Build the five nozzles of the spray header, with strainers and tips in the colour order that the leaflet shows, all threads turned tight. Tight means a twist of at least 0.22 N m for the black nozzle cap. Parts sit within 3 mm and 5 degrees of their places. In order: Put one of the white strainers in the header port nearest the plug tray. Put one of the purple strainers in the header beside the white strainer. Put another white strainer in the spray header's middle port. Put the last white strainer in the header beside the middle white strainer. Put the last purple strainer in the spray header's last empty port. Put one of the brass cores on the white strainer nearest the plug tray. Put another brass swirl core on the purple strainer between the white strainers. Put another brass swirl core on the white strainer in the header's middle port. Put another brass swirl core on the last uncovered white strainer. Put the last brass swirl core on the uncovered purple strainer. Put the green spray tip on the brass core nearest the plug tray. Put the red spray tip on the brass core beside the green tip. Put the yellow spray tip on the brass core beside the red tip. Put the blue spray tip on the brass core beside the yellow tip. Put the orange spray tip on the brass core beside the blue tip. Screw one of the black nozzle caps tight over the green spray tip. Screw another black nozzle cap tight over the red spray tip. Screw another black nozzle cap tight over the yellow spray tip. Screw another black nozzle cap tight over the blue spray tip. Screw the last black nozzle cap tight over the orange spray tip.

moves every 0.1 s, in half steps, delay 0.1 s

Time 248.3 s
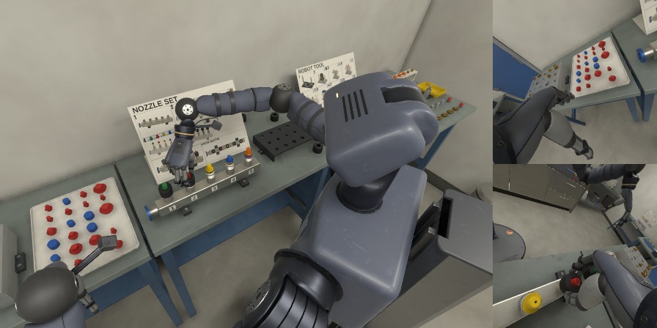C544 R452658395501600501457501410033t515522624i525569625m506570625r490540559l479540554e534609443 L409648302500600500583500444096t515512623i521394624m504394625r487393622l472396602e458644228

R502498502500594502500
R502500502500580502500
R500500502500572500500r499501498l500501498e518430493
R502498502500570500500
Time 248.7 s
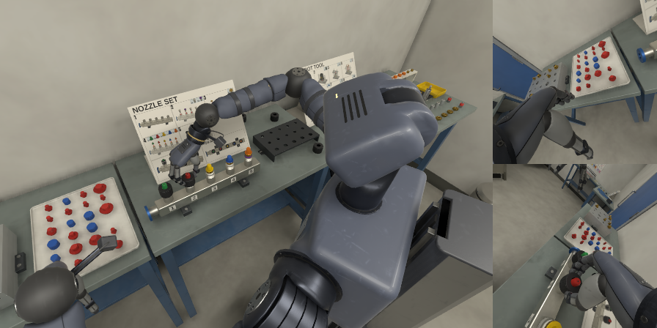C544 R452658395500600500412500452033t515522624i525570625m506570626r490541557l479541552e541595445 L409648302500600500583500444096t515512623i521394624m504394625r487393622l472396602e458645228

R502500500500570500500e495448482
R502500500502572500500e488490490
R502500500502580500500e476518493
R502500502502592500500
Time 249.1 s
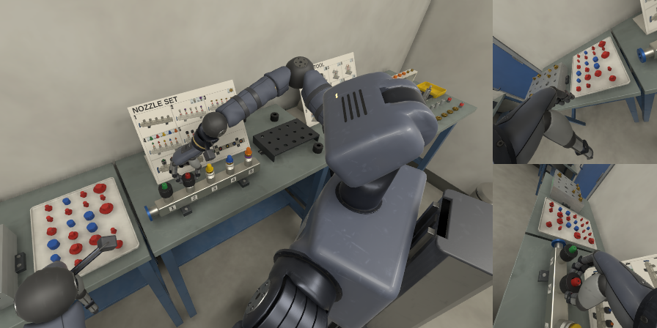C544 R452658395500600500400500504033t514522624i525570625m506570626r490542556l478542551e539591443 L409648302500600500583500444096t515512623i521394624m504394625r487393622l472396602e458644228

R502500500502600500500
R500500500502606500500
R500500500502608500500e424488436
R500500500502610498500
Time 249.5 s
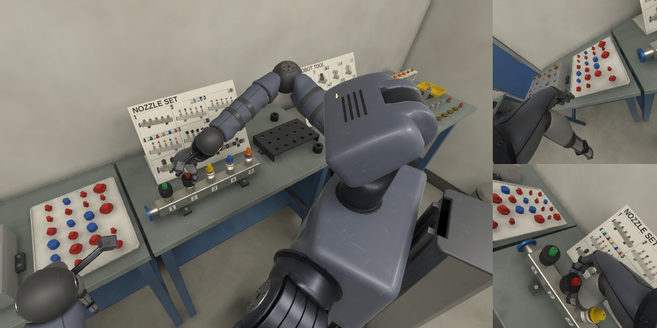C544 R452659396499600499430500571033t515522624i525570625m506570626r490542556l478542551e526589433 L409648302500600500583500444096t515512623i521394624m504394625r487393622l472396602e458644228

R500500500502610498500e428500428
R502500500502608498500e434502426
R502500500502608498500
R502500500500608498500e448518436
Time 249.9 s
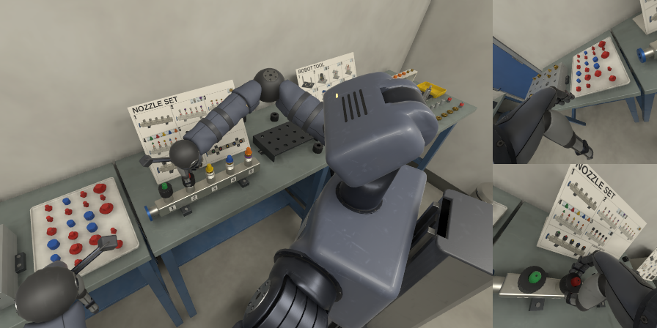C544 R452659396499600500501500600033t515522624i525569625m506570626r490542556l478542551e513590419 L409648302500600500583500444096t515512623i521394624m504394625r487393622l472396602e458644228

R500498498500596498500
R500498498500578500500e467546469
R500498498500548500500
R502500500500520500500
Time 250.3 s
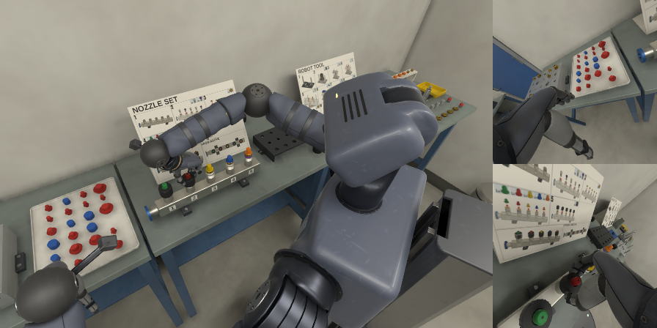C544 R452659396500600500555500584033t514522624i525569625m506570626r490542556l478542551e506597411 L409648302500600500583500444096t515512623i521394624m504394625r487393622l472396602e458644228

hold
Rt504520495i497488497r500501500
R500498500t503519496i497489498m500490497
R500498500500498500500t501508499i499495499m500496499
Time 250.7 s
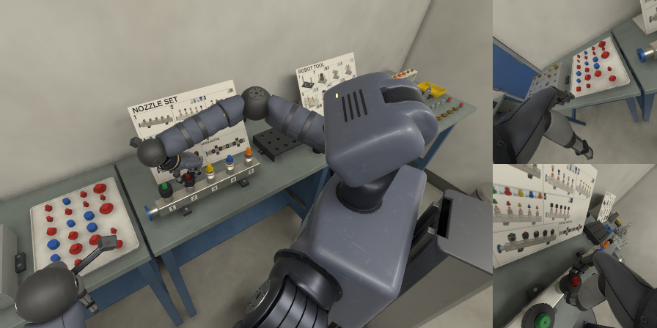C544 R452659396500600500557500582033t515522624i524570626m506569626r490542556l478542551e506598411 L409648302500600500583500444096t515512623i521394624m504394625r487393622l472396602e458644228

Rt499500500i501500500m500501500r500499500
R500500498500498500500t499498500i501502500m500502500
Rt499497500i500503500m500503500
R500500500500482500500t499496500i500504500m500504500
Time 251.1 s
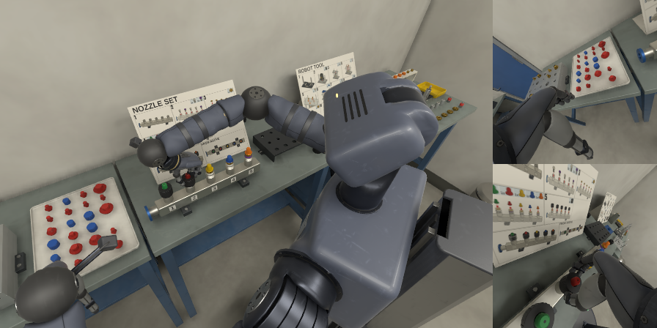C544 R452659395500600500556500583038t515519624i525572626m506572626r490541556l478541551e506597411 L409648302500600500583500444096t515512623i521394624m504394625r487393622l472396602e458644228

R500500500500462500500t500495500i500507500m500508500r500500503l500499501e512476512
R500498502500434500500t500497500i499506500r500499503l500498505e525460523
R500498502500410500500i499503500m500504500r500499507l500499504
R502500500500396500500m500500499l501499503
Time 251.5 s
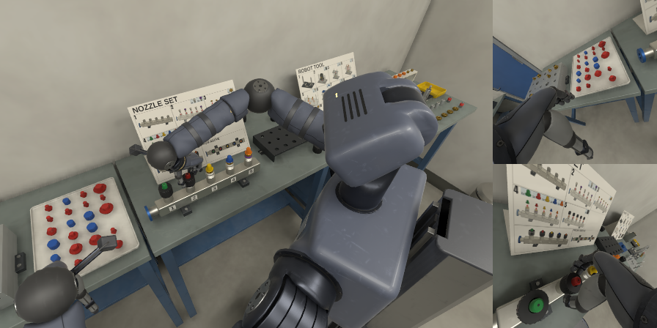C544 R452658396500600500513500599049t515515624i524579626m506579626r490540560l478540554e511591416 L409648301500600500583500444096t515512623i521394624m504394625r487393622l472396602e458644228

R502500500500392500500l501499505
R502500502500392500500r500500502l501499504
R502500500500392500500r500500502l500500504
R500500500498392500500r500500502e574502568
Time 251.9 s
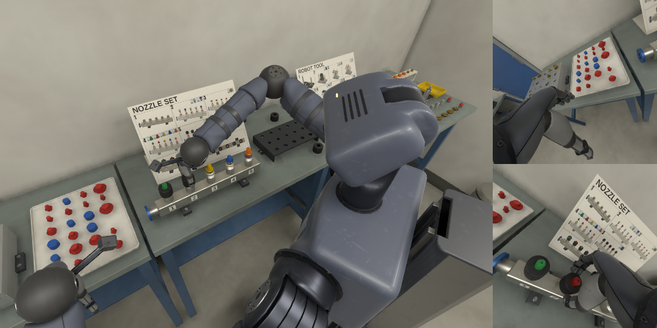C544 R452659395500600500438500579048t515515624i524578626m506578625r490540564l479539559e523589430 L409648302500600500583500444096t515512623i521394624m504394625r487393622l472396602e458644228

R500500500498394500500r500500502
R500500502500398500500
R500500502498402500500e559520544
R500500502498408500500
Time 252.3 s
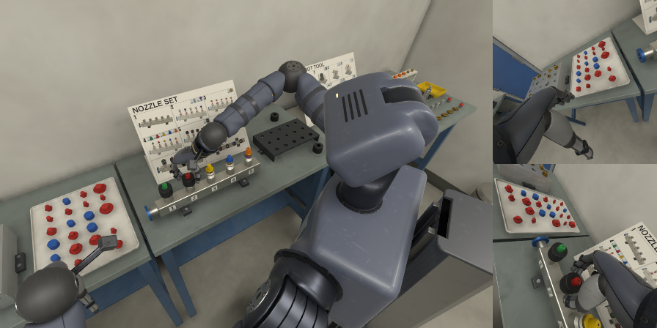C544 R452659395501600501401501514048t515515624i524578626m506578625r490540566l478539560e537592442 L409648302500600500583500444096t515512623i521394624m504394625r487393622l472396602e458644228

R498498502498418502500
R498500502498424500500
R498500502498426500500
R498500502498428500500e496538506
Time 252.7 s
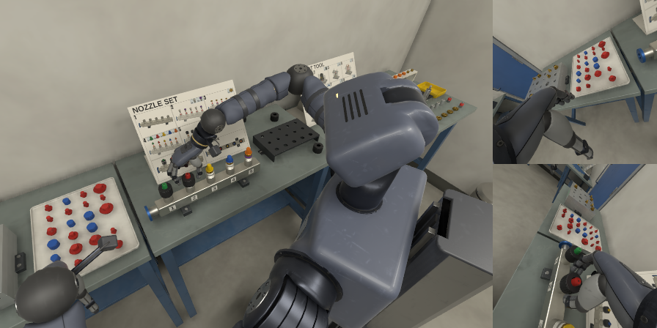C544 R452658395500600500410500457048t515515624i524578626m506578625r490540566l478539560e542598446 L409648302500600500583500444096t515512623i521394624m504394625r487393622l472396602e458644228

R500500502500428500500
R500500500500422500500
R500502500500412500500e457546481
R500502500500402500500
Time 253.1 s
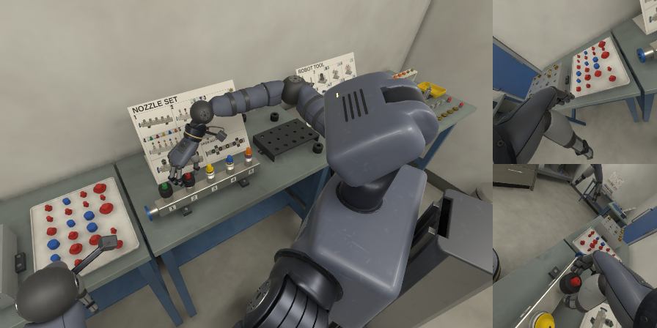C544 R452658396500600500447500415048t515515624i524578626m506578625r490540566l478539560e536608444 L409648302500600500583500444096t515512623i521394624m504394625r487393622l472396602e458644228

R500500500500396500500
R500500498500392500500e416518437
R500500498500390500500
R500500498502398500500
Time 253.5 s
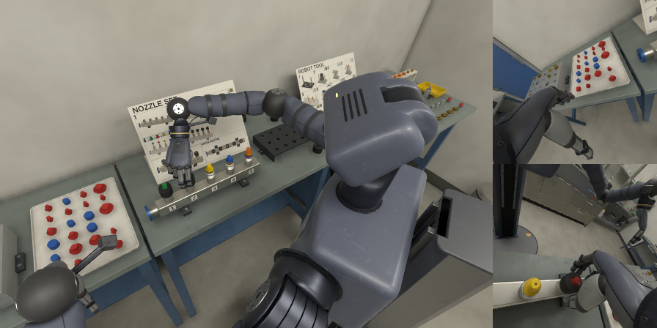C544 R452658396499600499522499403048t515515624i524578626m506578625r490540566l478539560e520612432 L409648302500600500583500444096t515512623i521394624m504394625r487393622l472396602e458644228

R500502500502414498500e431492422
R500500502502438498500
R500498502504468500500
hold
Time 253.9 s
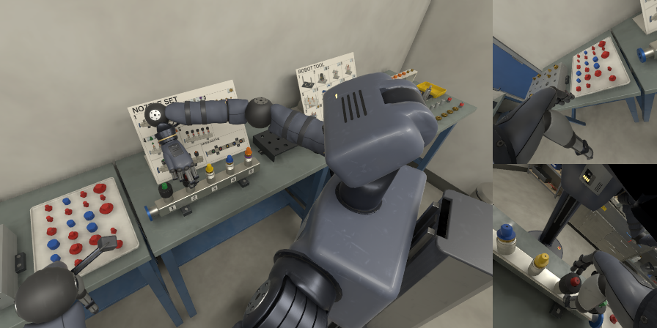C544 R452658395500600499564499423048t515515624i524578626m506578625r490540566l478539560e510611420 L409648301500600500583500444096t515512623i521394624m504394625r487393622l472396602e458644228

hold
hold
hold
R500500500500502500500t500503500i500496499m500498500
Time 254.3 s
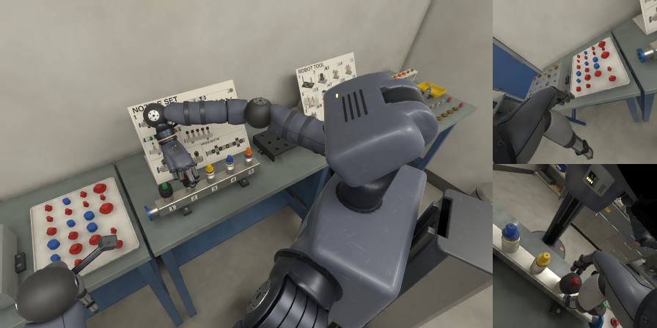C544 R452658395500600500564500423048t515515624i524578626m506578625r490540566l478539560e510611420 L409648302500600500583500444096t515512623i521394624m504394625r487393622l472396602e458644228

Rt500505500i500494499m500495500
R502500502500502500500i500494500
Rt500505500i500496500m500495500
R500500500500502500500t500504500i500496500m500495500
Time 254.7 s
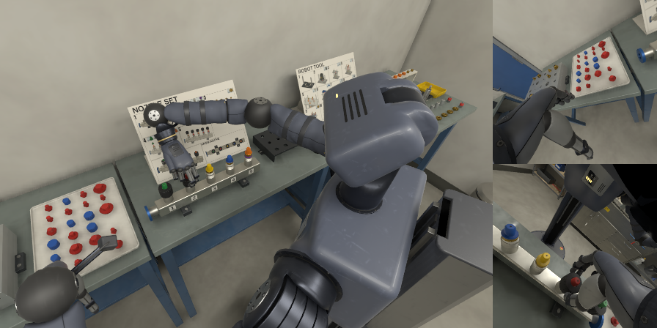C544 R452658396500600500563500422038t515520625i524572625m506573625r490540566l478539560e510611420 L409648302500600500583500444096t515512623i521394624m504394625r487393622l472396602e458644228

Rt500504500i500495500
R500500500500504500500t500501500i500499500m501500500
R500500500500508500500t501509498i499497499m500497499r500500499l501500499
R500500500500524500500t502517496i499494498m500494498r500500497l501500497
